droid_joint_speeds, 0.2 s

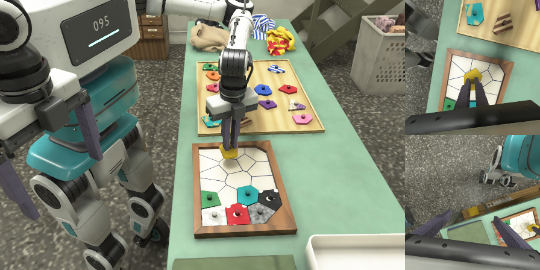R joints 114 75 -84 130 -65 108 -120, 299 -300 310, 0 0 -100, 0 100 0, 128. L joints 75 36 -87 109 77 -89 33, 410 131 88, -1 1 -100, 64 77 1, 13. Torso joints 401. Base. Camera 662 -503 687, -36 68 -64, 89 46 -2

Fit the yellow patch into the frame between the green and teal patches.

[0.00, 0.00, 0.00, 0.00, 0.00, 0.00, 0.00, 0.00, 0.01, -0.91, 0.05, -0.85, -0.02, -0.05, 0.11, 1.00, 0.000, 0.000, 0.000, 0.00]
